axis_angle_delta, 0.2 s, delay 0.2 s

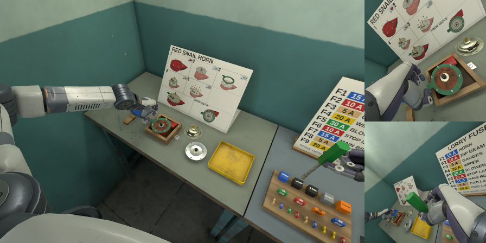R 474 -221 261, 8 95 -31, 100 -8 0, 12, tips 15 27 124, 15 63 125, 7 45 63, -10 43 56, -22 42 51. L 563 388 62, 0 0 -100, -99 12 0, 13, tips 17 -27 106, 18 -67 108, 6 -44 75, -10 -40 66, -22 -39 59. Base. Head 24 48. Camera 122 32 646, 61 27 -74, 41 -91 0

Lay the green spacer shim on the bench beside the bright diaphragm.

right position: 0.0 0.0 0.0; gripper: 0.0; thumb: 0.1 1.2 -0.3; index: 0.2 -1.2 -0.3; ring: 0.0 0.0 0.0; little: 0.0 0.0 0.0
left position: 0.0 0.0 -2.2; rotation: -0.06 -0.24 -0.97 0.3; thumb: 0.0 0.0 0.0; index: -0.1 0.0 -0.1; middle: 0.0 0.0 0.0; ring: 0.0 0.0 0.0; little: 0.1 0.1 0.0
base: 0.0 0.0 0.0
head: -0.1 0.0
